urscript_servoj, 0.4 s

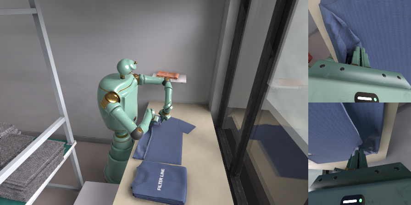R joints 62 22 -90 118 73 -68 27, 305 76 909, -2 58 -82, -100 4 5, 2. L joints 92 29 -120 102 121 -91 -16, 357 180 867, -31 21 -93, 84 -38 -37, 3. Torso joints 364. Base. Camera 726 -1291 1877, -26 84 -47, 96 30 1
servoj([1.0839, 0.3907, -1.5638, 2.0553, 1.2816, -1.1867, 0.4672]) # right
rq_move(250) # right
servoj([1.6035, 0.5048, -2.0945, 1.7851, 2.1188, -1.5968, -0.2870]) # left
rq_move(248) # left
set_torso([0.364])
set_base([0.000, 0.000, 0.0000])

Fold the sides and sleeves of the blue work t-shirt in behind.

servoj([1.0952, 0.3917, -1.5569, 2.0694, 1.3420, -1.1953, 0.5092]) # right
rq_move(255) # right
servoj([1.7002, 0.5263, -2.1187, 1.8536, 2.2653, -1.6714, -0.2136]) # left
rq_move(253) # left
set_base([0.000, 0.000, 0.0002])
